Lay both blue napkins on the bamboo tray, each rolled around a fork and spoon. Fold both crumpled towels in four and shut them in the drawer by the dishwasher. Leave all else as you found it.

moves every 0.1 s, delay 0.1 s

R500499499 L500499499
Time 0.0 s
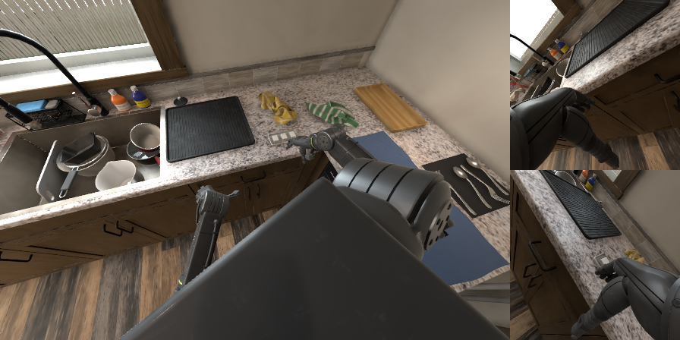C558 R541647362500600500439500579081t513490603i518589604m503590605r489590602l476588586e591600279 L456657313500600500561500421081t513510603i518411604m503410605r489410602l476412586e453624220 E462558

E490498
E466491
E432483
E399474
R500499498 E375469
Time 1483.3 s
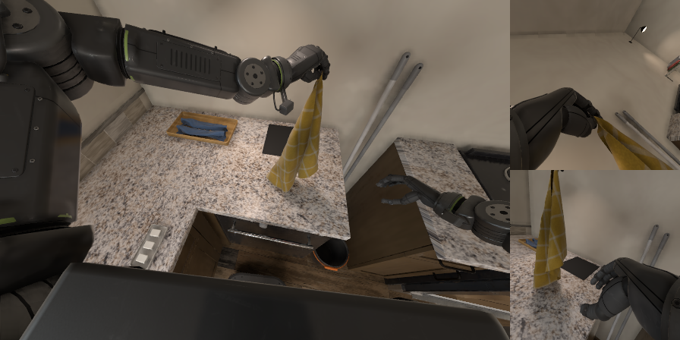C555 R592613310448583522501475597035t513516605i518563605m503564606r490564602l477565591e623551211 L537551356566562543446579470000t511451597i518457604m502456604r490459602l477457592e426521310 E506554

hold
hold
hold
hold
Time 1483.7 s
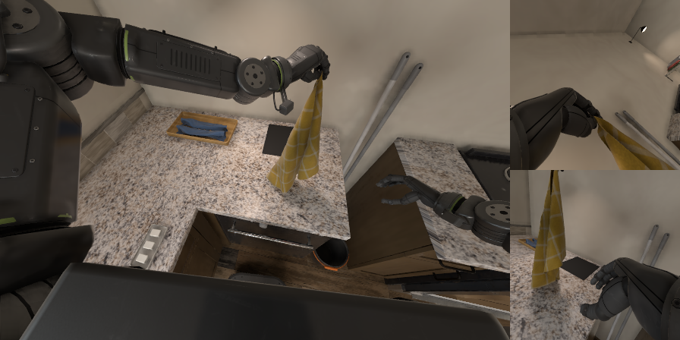C555 R592613310448583522501475597035t513516605i518563605m503564606r490564602l477565591e623551211 L537551356566562543446579470000t511451597i518457604m502456604r490459602l477457592e426521310 E506554

hold
hold
hold
hold
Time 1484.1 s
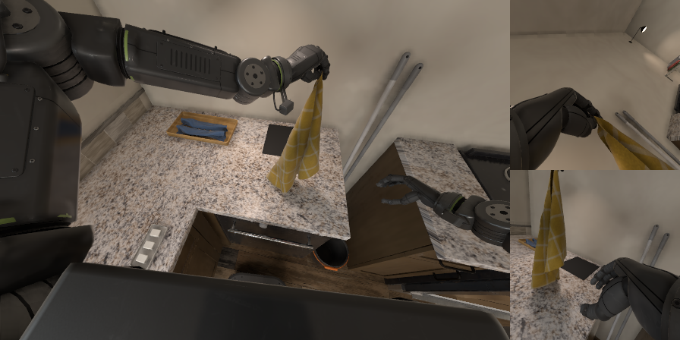C555 R592613310448583522501475597035t513516605i518563605m503564606r490564602l477565591e623551211 L537551356566562543446579470000t511451597i518457604m502456604r490459602l477457592e426521310 E506554

hold
hold
hold
hold
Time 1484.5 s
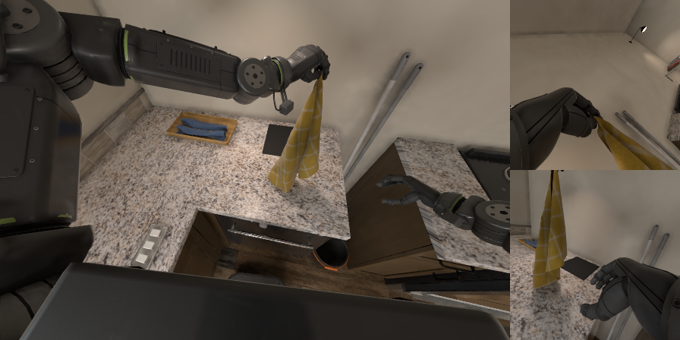C555 R592613310448583522501475597035t513516605i518563605m503564606r490564602l477565591e623551211 L537551356566562543446579470000t511451597i518457604m502456604r490459602l477457592e426521310 E506554

hold
hold
hold
hold
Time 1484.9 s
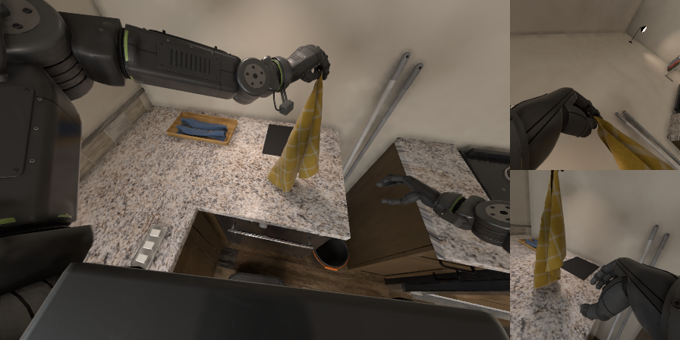C555 R592613310448583522501475597035t513516605i518563605m503564606r490564602l477565591e623551211 L537551356566562543446579470000t511451597i518457604m502456604r490459602l477457592e426521310 E506554

hold
hold
hold
hold
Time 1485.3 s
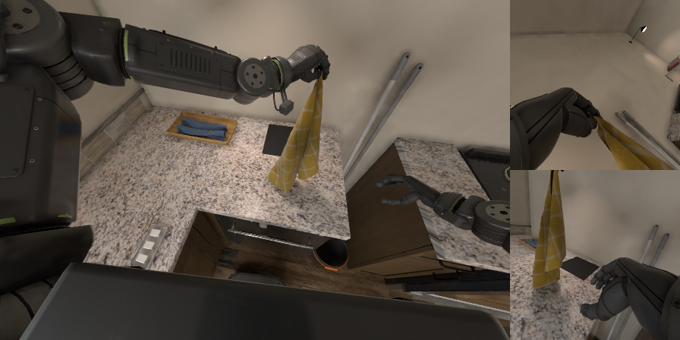C555 R592613310448583522501475597035t513516605i518563605m503564606r490564602l477565591e623551211 L537551356566562543446579470000t511451597i518457604m502456604r490459602l477457592e426521310 E506554

hold
hold
hold
hold
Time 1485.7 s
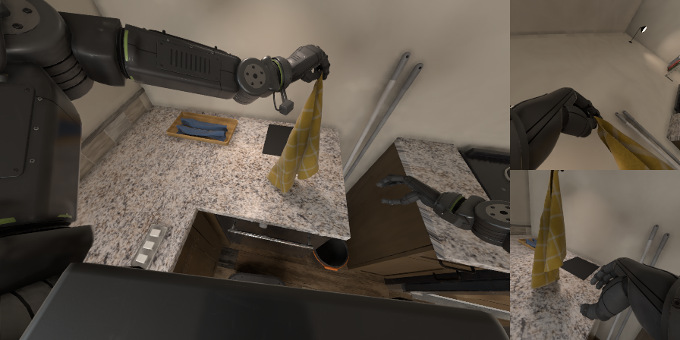C555 R592613310448583522501475597035t513516605i518563605m503564606r490564602l477565591e623551211 L537551356566562543446579470000t511451597i518457604m502456604r490459602l477457592e426521310 E506554

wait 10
L500497497500501500500
L501495493500504499500e501497499
L503491489500507499500e500497499
L504488485500510499500e499496498
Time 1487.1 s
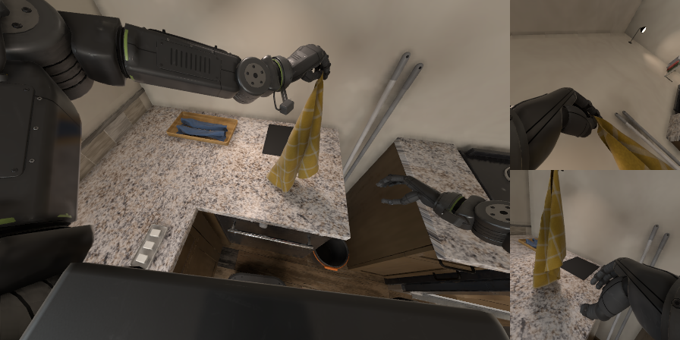C555 R592613310448583522501475597035t513516605i518563605m503564606r490564602l477565591e623551211 L537551356567562542446579470000t511451597i518457604m502456604r490459602l477457592e427521310 E506554

L505486482500513499500e497500499
L504486479500514499500e496503500
L503488478500515498500e493509502
L501490479500514498500e492514504
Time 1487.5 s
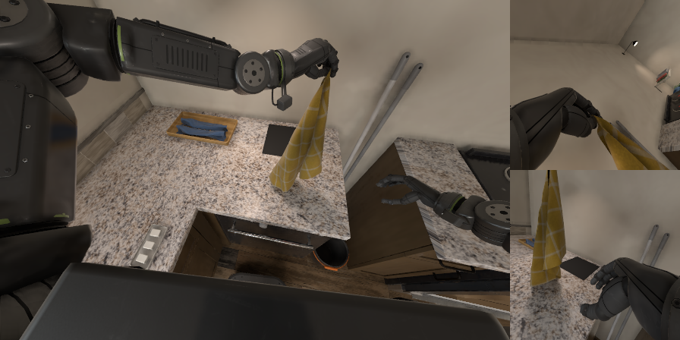C555 R592613310448583522501475597035t513516605i518563605m503564606r490564602l477565591e623551211 L540547350572561533443579478000t511451597i518457603m502456604r490459602l477457592e426520309 E506554

L498492481500513498500e490520505
L496495484500512498500e488523505
L493498487500510498500e486531506
L490499493500507497500e485544508
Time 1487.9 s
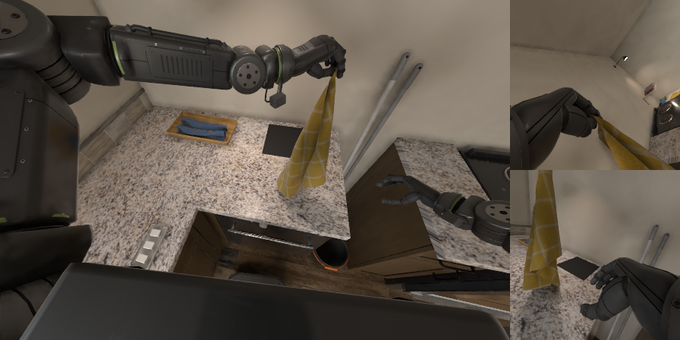C555 R592613310448583522501475597035t513516605i518563605m503564606r490564602l477565591e623551212 L540544344578559521442580487000t511451597i518458603m502456604r490459602l477457592e423524310 E506554

L489500499500502497500e486550508
L487499507500498497500e490544505
L487498512500495498500e492534502
L486496515500492498500e493531501
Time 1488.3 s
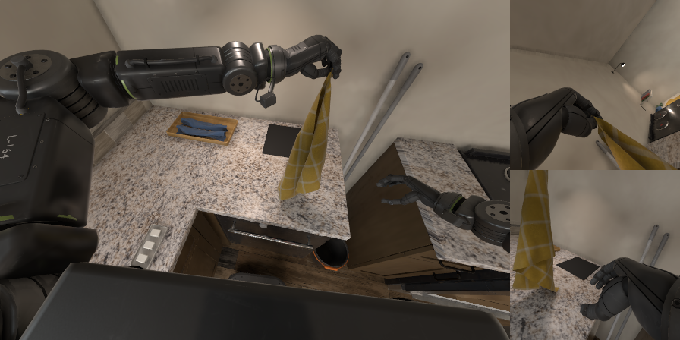C555 R592613310448583522501475597035t513516605i518563605m503564606r490564602l477565591e624551211 L537544343580557518444582489000t511451597i518458603m502456604r490459602l477457592e418539312 E506554

L485493519500490498500e494514499
L484490522500488498500e494504498
L483485523500488498500e494493497
L483484523500487498500e495490497
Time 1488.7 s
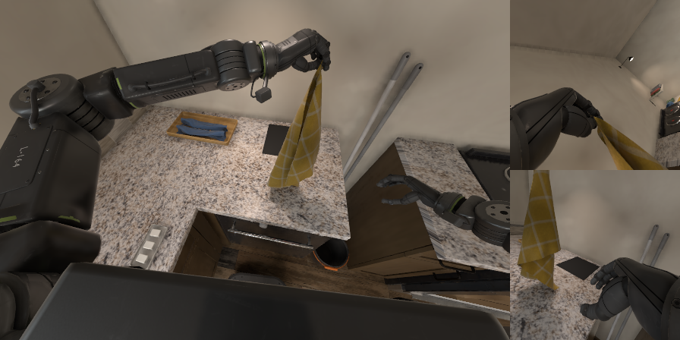C555 R592613310448583522501475597035t513516605i518563605m503564606r490564602l477565591e623551211 L533542350579556525446583483000t511451597i518457603m502456604r490459602l477457592e415545312 E506554

L483483521501488498500t506485490e494486496
L485483517501490498500e495485496
L488486512500492499500e497487497
L492490507500495499500e499490498
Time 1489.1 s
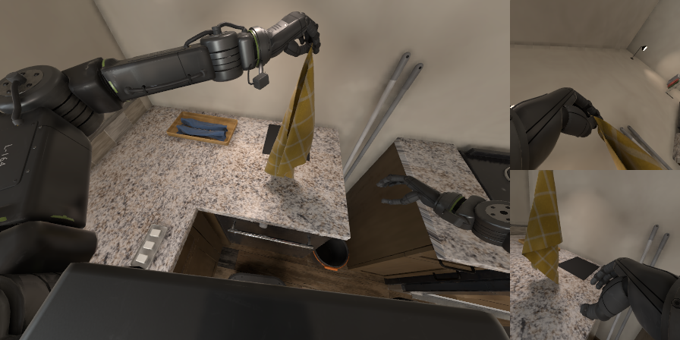C555 R592613310448583522501475597035t513516605i518563605m503564606r490564602l477565591e624551211 L528537358576555536451584477000t511451597i518457603m502456604r490459602l477457592e413541311 E506554

hold
L497498501
hold
hold
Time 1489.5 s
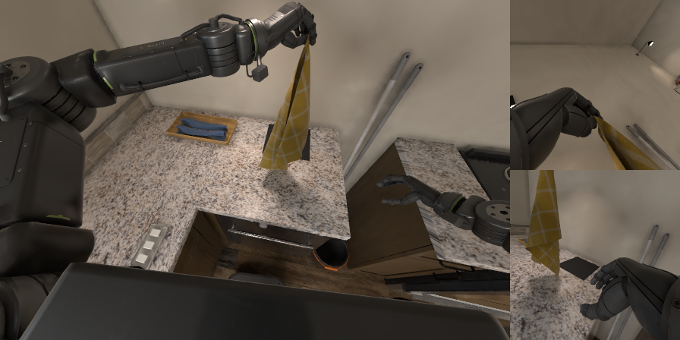C555 R592613310448583522501475597035t513516605i518563605m503564606r490564602l477565591e624551211 L526535360574554539452584475000t511451597i518457604m502456604r490459602l477457592e413538310 E506554

hold
hold
hold
L498499498
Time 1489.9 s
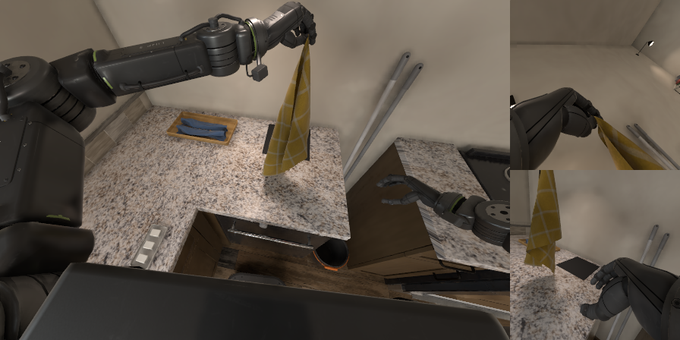C555 R592613310448583522501475597035t513516605i518563605m503564606r490564602l477565591e624551211 L526535360574554539452584475000t511451597i518457604m502456604r490459602l477457592e413538310 E506554

hold
L497499498
hold
L498499498
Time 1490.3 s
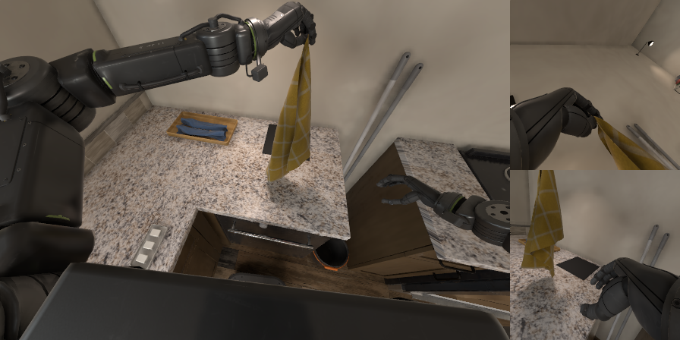C555 R592613310448583522501475597035t513516605i518563605m503564606r490564602l477565591e624551211 L526535360574554539452584475000t511451597i518457604m502456604r490459602l477457592e413538310 E506554

hold
hold
hold
hold
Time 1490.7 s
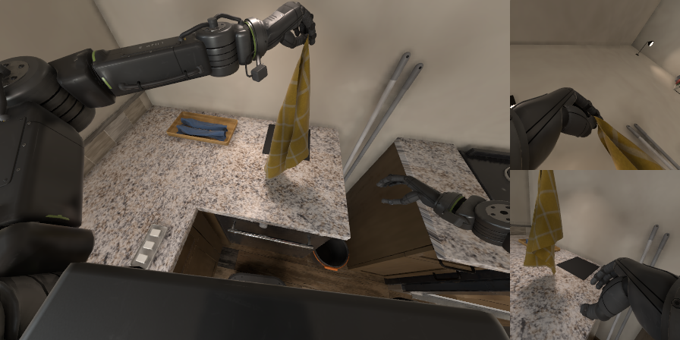C555 R592613310448583522501475597035t513516605i518563605m503564606r490564602l477565591e624551211 L526535360574554539452584475000t511451597i518457604m502456604r490459602l477457592e413538310 E506554

hold
hold
hold
hold
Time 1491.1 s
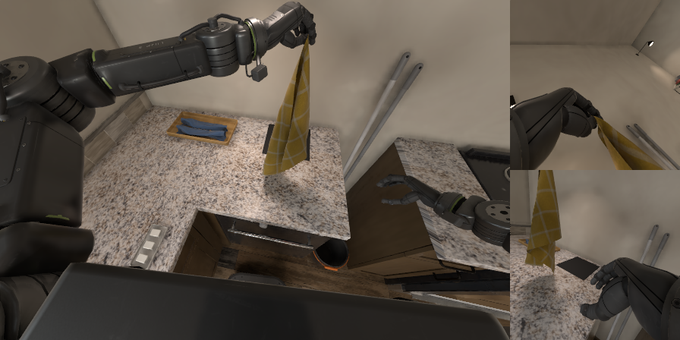C555 R592613310448583522501475597035t513516605i518563605m503564606r490564602l477565591e624551211 L526535360574554539452584475000t511451597i518457604m502456604r490459602l477457592e413538310 E506554

hold
hold
hold
hold
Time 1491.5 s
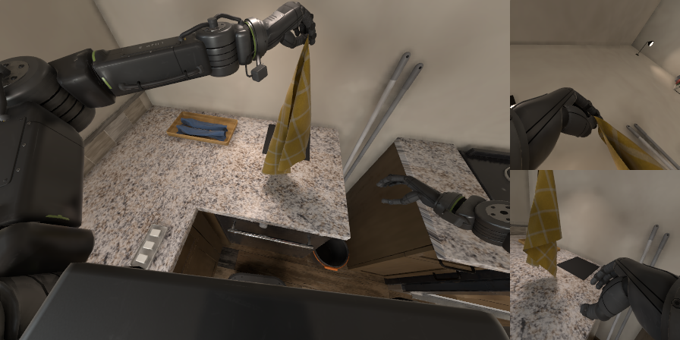C555 R592613310448583522501475597035t513516605i518563605m503564606r490564602l477565591e624551211 L526535360574554539452584475000t511451597i518457604m502456604r490459602l477457592e413538310 E506554

hold
hold
hold
hold
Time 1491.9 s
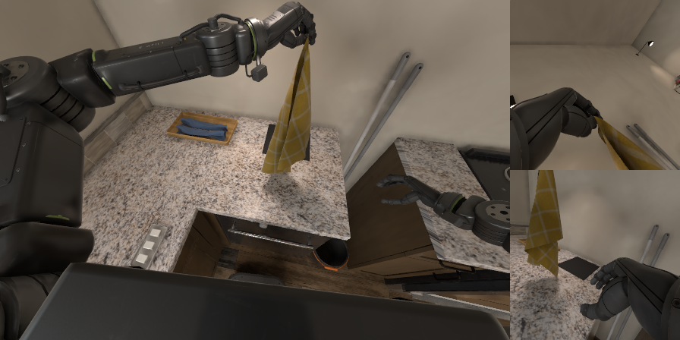C555 R592613310448583522501475597035t513516605i518563605m503564606r490564602l477565591e624551211 L526535360574554539452584475000t511451597i518457604m502456604r490459602l477457592e413538310 E506554

hold
hold
hold
hold
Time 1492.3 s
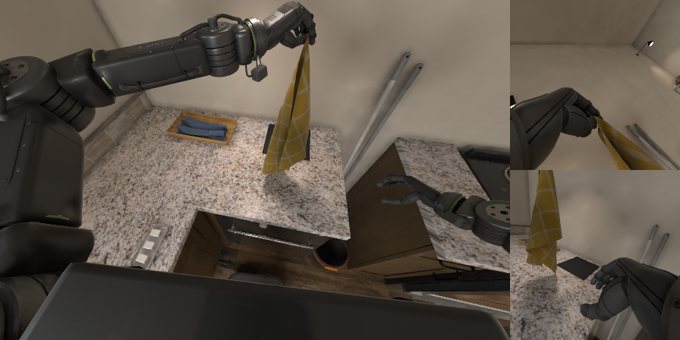C555 R592613310448583522501475597035t513516605i518563605m503564606r490564602l477565591e624551211 L526535360574554539452584475000t511451597i518457604m502456604r490459602l477457592e413538310 E506554

hold
hold
hold
hold
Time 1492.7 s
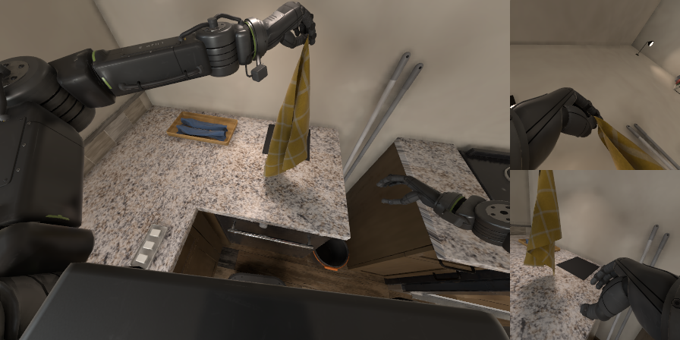C555 R592613310448583522501475597035t513516605i518563605m503564606r490564602l477565591e624551211 L526535360574554539452584475000t511451597i518457604m502456604r490459602l477457592e413538310 E506554

hold
hold
hold
hold
